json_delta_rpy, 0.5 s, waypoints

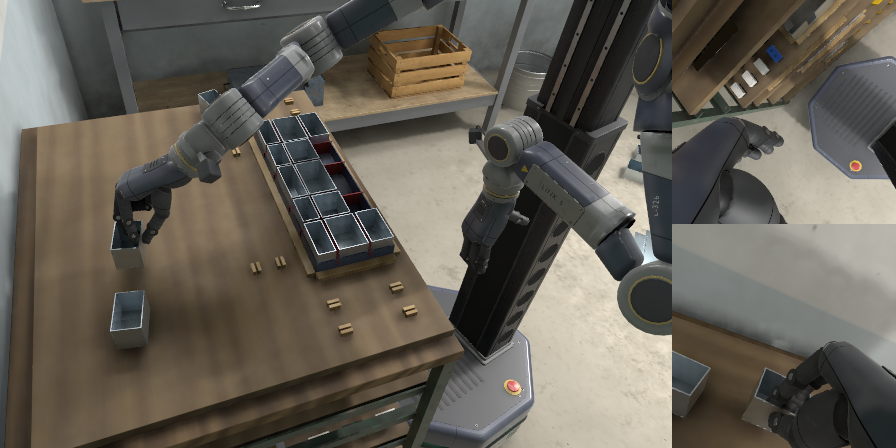R 716 -159 972, 28 10 -95, 87 -44 21, 0, tips 15 40 124, 24 51 126, 6 52 125, -9 40 60, -21 39 55. L 140 88 880, -60 23 -76, -75 15 64, 96, tips 15 12 123, 21 -106 124, 4 -106 125, -13 -107 122, -28 -104 102. Base. Camera 814 462 1576, -44 -57 -70, -83 56 6

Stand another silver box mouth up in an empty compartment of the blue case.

{"right": {"position": {"x": -116.5, "y": 25.9, "z": 15.7}, "rotation": {"roll": -2.7, "pitch": -1.5, "yaw": 2.7}, "thumb": {"thumb_x": 2.0, "thumb_y": 14.1, "thumb_z": -5.3}, "index": {"index_x": -2.2, "index_y": -7.5, "index_z": -2.9}, "middle": {"middle_x": -0.3, "middle_y": -7.5, "middle_z": -3.8}, "ring": {"ring_x": -1.0, "ring_y": 1.7, "ring_z": -3.3}, "little": {"little_x": 0.0, "little_y": 1.0, "little_z": -2.0}}, "left": {"position": {"x": 0.5, "y": 0.4, "z": -0.1}, "rotation": {"roll": -0.1, "pitch": 0.1, "yaw": 0.5}}, "base": {"forward": -0.1, "left": -0.3, "turn_left": 0.0}}
